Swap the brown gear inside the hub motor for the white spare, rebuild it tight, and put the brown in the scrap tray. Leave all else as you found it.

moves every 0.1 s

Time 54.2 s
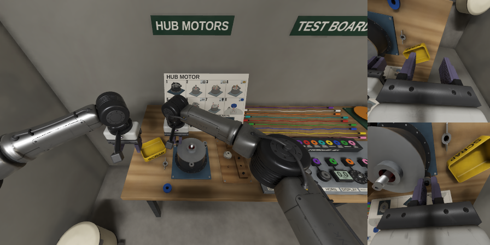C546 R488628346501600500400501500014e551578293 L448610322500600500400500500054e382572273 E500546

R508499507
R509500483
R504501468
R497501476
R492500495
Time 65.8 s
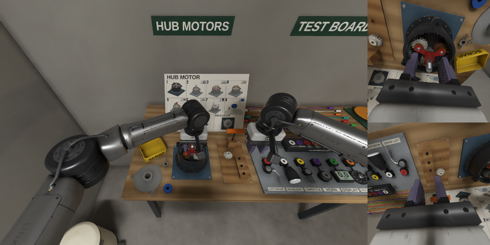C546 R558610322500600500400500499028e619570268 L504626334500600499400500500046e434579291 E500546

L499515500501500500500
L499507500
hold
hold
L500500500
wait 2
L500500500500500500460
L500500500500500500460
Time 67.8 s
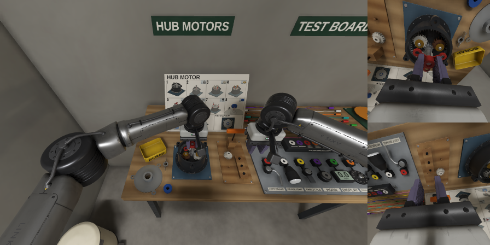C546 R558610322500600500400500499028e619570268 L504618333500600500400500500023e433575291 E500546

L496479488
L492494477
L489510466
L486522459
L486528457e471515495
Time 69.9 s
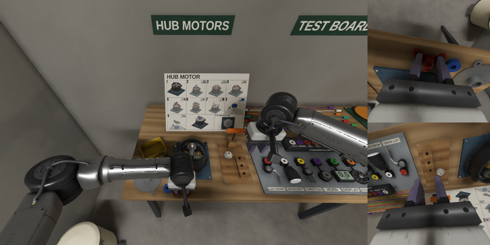C546 R558609322500600500400500499028e619570268 L494651302500600500400500500030e414594286 E500546

L500488500
L500475501500501500500
L501463505500505500500e499476504
L501457509500509500500
L502462513500513500500
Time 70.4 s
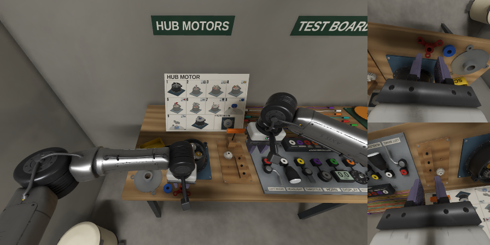C546 R558610322500600500400500499028e619570268 L494636304500600501400500507030e414585288 E500546

L503472516499516500500
L504482517499518500500
L503489518500519500500
L503493518501519500500
L503494518500519500500
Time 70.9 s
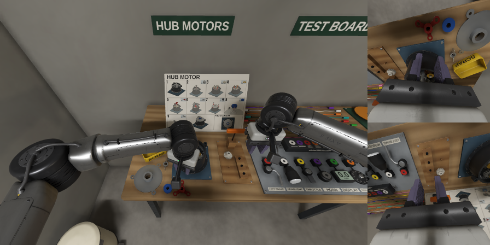C546 R558610322500600500400500500028e619570268 L495627312500600500407500537030e417580289 E500546

L503494518500519500500
L504494518500518500500
L503494518500518500500
L503494517501519500500
L503495517501519500500e510494502
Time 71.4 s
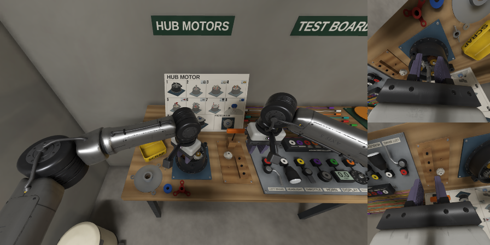C546 R558610322500600500400500499028e619570268 L497623323500600500428500570030e422578290 E500546

L503496517500518500500e511494502
L502502516500516500500e508497501
L502509512500513500500e508504501
L501516507500508500500e505510500
L501520503e501511499
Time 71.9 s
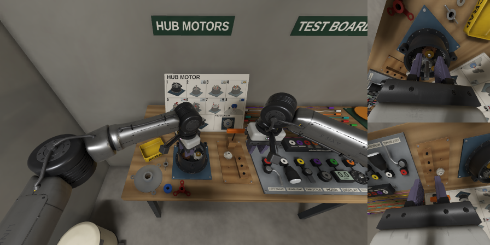C546 R558610322500600500400500500028e619570268 L498626330500600499449500586030e427578291 E500546

L501517501e500509499
L500510499e501506500
L500504500e500500500
hold
hold
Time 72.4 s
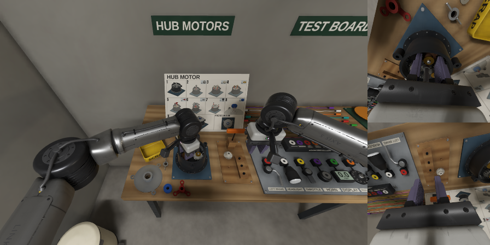C546 R558610322500600500400500499028e619570268 L498631330500600500449500586030e427580291 E500546

hold
hold
hold
hold
L500500500500500500470
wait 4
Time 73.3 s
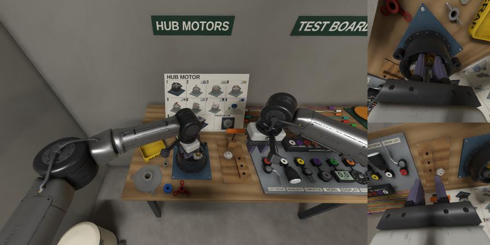C546 R558610322500600500400500499028e619570268 L498631330500600500449500586020e427580291 E500546

hold
R496499501500502500500 L500495500
R488498502500506500500 L499485500
R478496503500511500500 L493477499500499500500
R470495505500515500500e479493517 L483474498500495500500
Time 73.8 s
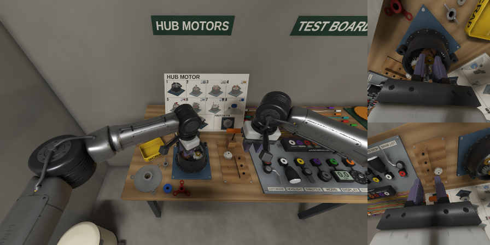C546 R553609323500600500400500509028e615569271 L497625330500600500449500586019e425577291 E500546

R465495505500517500500 L471477496500491500500
R463494505500518500500 L461482494500489500500
R463494505500518500500 L454487493500487500500
R464494505500518500500 L452489493500486500500e457493487
R464495505500518500500 L453490493499486500500e458491484
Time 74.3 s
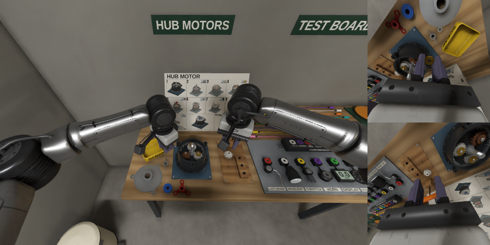C546 R533605326500600500409500541028e601566281 L476615327500600501431500573019e405573286 E500546

R464495505500519500500 L454491493499486500500
R464497505500519500500 L454491493500486500500
R464498505500518500500 L455489493500487501500
R464503505500518500500 L462492494500489501500
R464508505500518500500 L473495496500492500500
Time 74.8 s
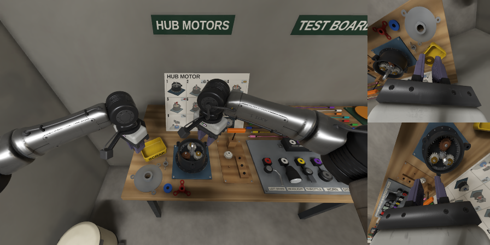C546 R515604328500600500427500568028e584564288 L453610323500600500416500555019e385570275 E500546

R466518505500517500500 L485497498499495500500
R469530505501515500500 L494499499
R477539504501512500500
R486544502500507500500
R494540500500503500500
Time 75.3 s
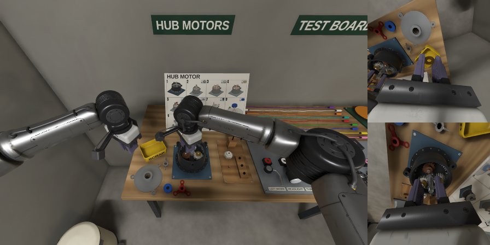C546 R498621330501600500449501586028e570573292 L448609322500600500413500549019e383570273 E500546

R499532500
R500522500
R500512500
R500506500
hold
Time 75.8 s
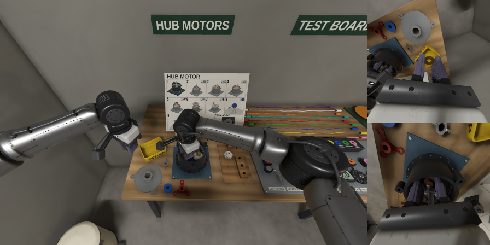C546 R498632330501600500450500586028e569578292 L448609322500600500413500550019e383570273 E500546

hold
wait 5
R500500500500500500472
hold
hold
hold
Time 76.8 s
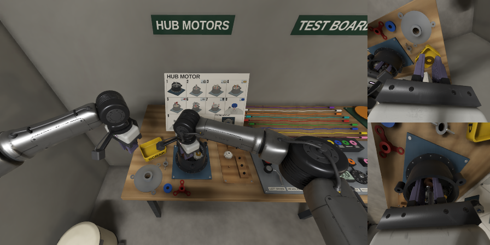C546 R498632330501600500450500586018e569579292 L448609322500600500413500550019e383570273 E500546

hold
hold
R500494500
R500483500
R500473500
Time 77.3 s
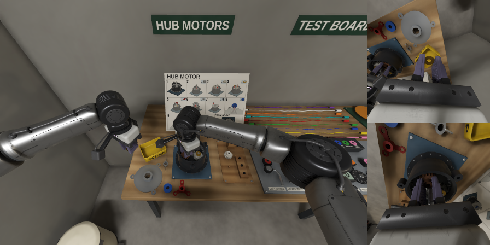C546 R498627330500600500450500586018e570577292 L448609322500600500413500550019e383570273 E500546

R500467500
R502462500500499500500
R504457499500498500500
R509459498500494500500
R517469496500489500500
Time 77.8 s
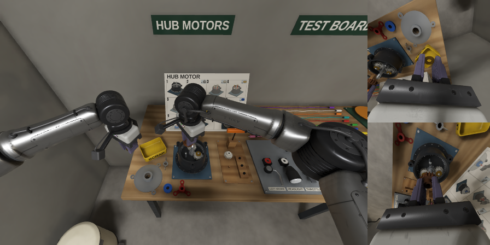C546 R501606330500600500444500583018e572566291 L448609322500600500413500550019e383570273 E500546

R523482494500486500500
R526494493500483500500
R526505492499482500500e526502493
R527512492499482500500e527505492
R527516493500482500500e527508491 L500500500
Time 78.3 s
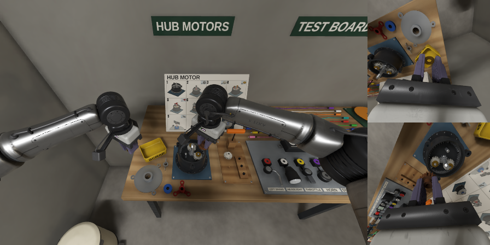C546 R515608326500600500420500560018e586566288 L448610322500600500413500550019e383571273 E500546

R527519493500482500500e526509490
R527520492499482500500e526511489
R527520492499482500500
R527521493500482500500
R528524493500482500500
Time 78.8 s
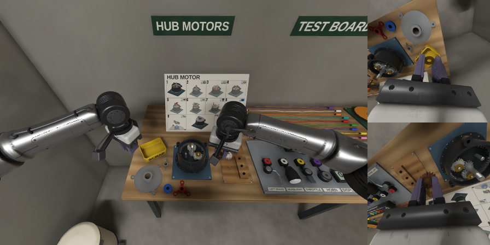C546 R531619322500600500404500529018e600572282 L448610322500600500413500550019e383571273 E500546

R528528493500483500500
R527534493500483500500
R523539494500485500500
R518544495500488500500
R511541496500492500500
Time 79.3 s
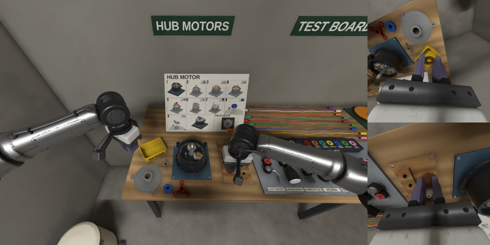C546 R543640319500600500400500502018e610582275 L448610322500600500413500550019e382571273 E500546

R504532498
R501522500
R500512501
R500506500
hold
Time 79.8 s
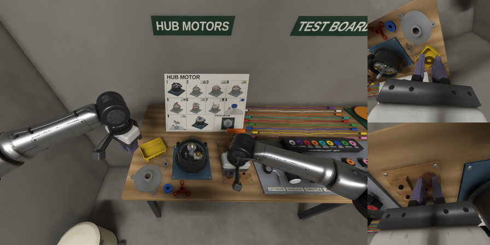C546 R544648319500600500400500500018e610587274 L448610322500600500413500550019e383571273 E500546

hold
R500501500500499500511
hold
R500501500500500500500
hold
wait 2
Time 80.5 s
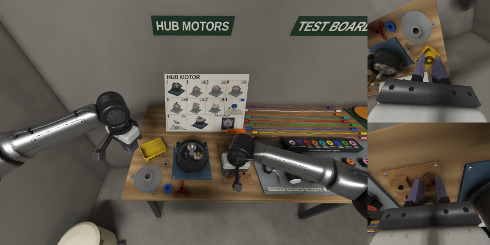C546 R544648319500600500400500500029e610587274 L448610322500600500413500550019e383571273 E500546

R500493500
R500482501
R502477509502503499500
R504479522504507499500e496486505
R506486534506511499500
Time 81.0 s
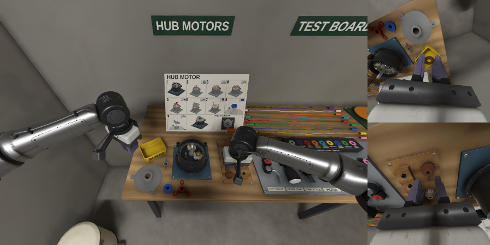C546 R544641321501600502400501503029e610582275 L448610322500600500413500550019e383571273 E500546

R507494543508513499500
R507500541508512499500
R505504530506509499500
R504507517504505500500
R502508507502502500500
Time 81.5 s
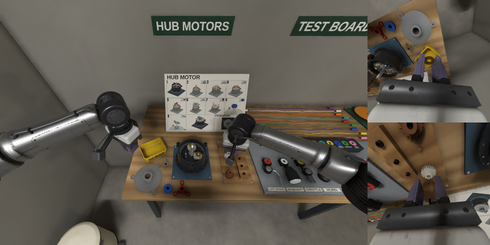C546 R547640341503599514403500523029e604582279 L448610322500600500413500550019e383571273 E500546

R501506501
hold
hold
R500501500
hold
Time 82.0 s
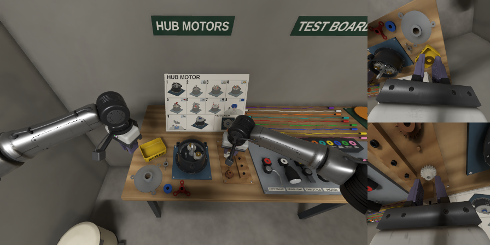C546 R547642341504599514403500524029e604583279 L448610322500600500413500550019e383571273 E500546

hold
hold
R500506501
R500511501
R500512501
R500509501
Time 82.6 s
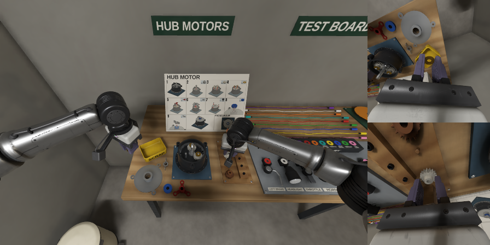C546 R547645342504599514403500523029e603585279 L448610322500600500413500550019e383571273 E500546

R501507501
R501504501
R500502501
hold
hold
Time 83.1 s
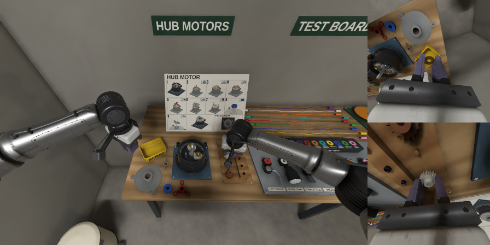C546 R548648342504599514403500524029e603586279 L448610322500600500413500550019e383571273 E500546

hold
hold
R500500499500500500472
hold
R500500500
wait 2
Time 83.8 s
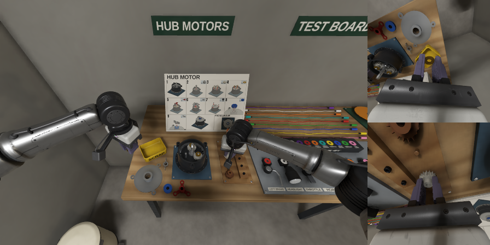C546 R548648342504599514403500524018e603586279 L448610322500600500413500550019e383571273 E500546

hold
R500494500
R500484500
R500474500
R500467500
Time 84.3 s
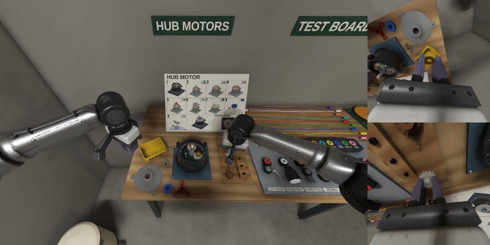C546 R547641342504599515403500523018e604583279 L448610322500600500413500550019e383571273 E500546

R495463499499503500500
R486460498499507500500
R476464495500511500500
R467472493500515500500
R463480492499517500500
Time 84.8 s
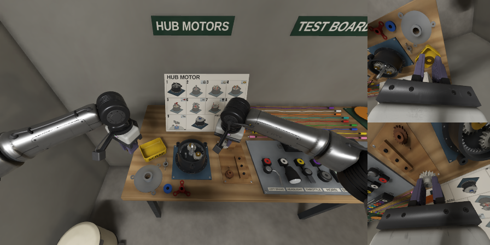C546 R536621339506599513409500542018e599574282 L448610322500600500413500550019e383571273 E500546

R463485492499517500500
R463487492500517500500
R463487492500517500500
R463487492500517500500e471489510
R463487492501517500500
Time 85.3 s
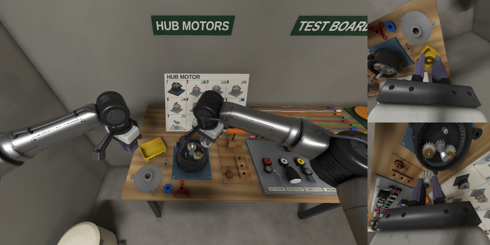C546 R515613334510599510428500569018e583569289 L448610322500600500413500550019e383570273 E500546

R464487492501517500500
R465488492500517500500
R469492493500515500500
R476499495501511500500
R486510497501506500500
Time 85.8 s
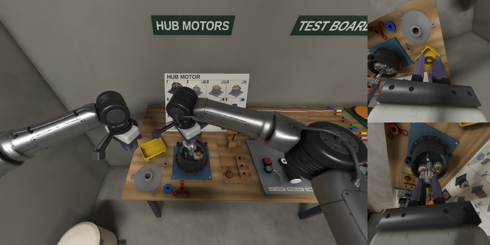C546 R500609331512599508448500585018e568566292 L448609322500600500413500550019e383570273 E500546

R495525499500503500500
R499531500
R499527500
R500519500
R500512500
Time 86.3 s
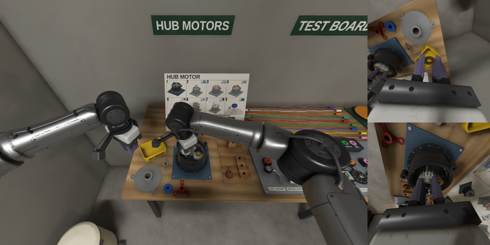C546 R498623331513599507450500587018e566573292 L448610322500600500413500550019e383570273 E500546

R501506500
R500502500
hold
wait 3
R500501500
R499502500
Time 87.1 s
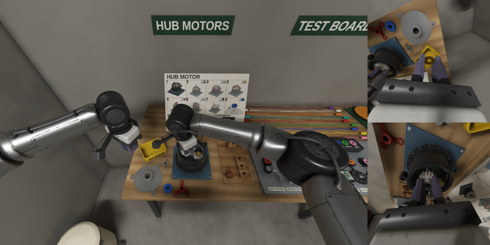C546 R498624330513599508450500586018e566574292 L448610322500600500413500550019e383570273 E500546

R499502500
R500502500
R501502500
hold
hold
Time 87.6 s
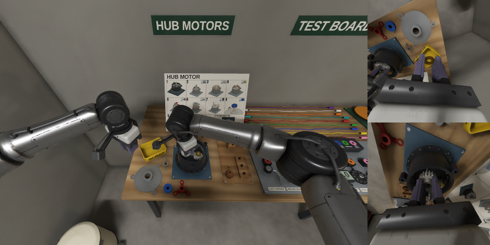C546 R498625330513599508450500586018e566575292 L448610322500600500413500550019e383570273 E500546

R499501501
R499501500
hold
R500501499
R501501499
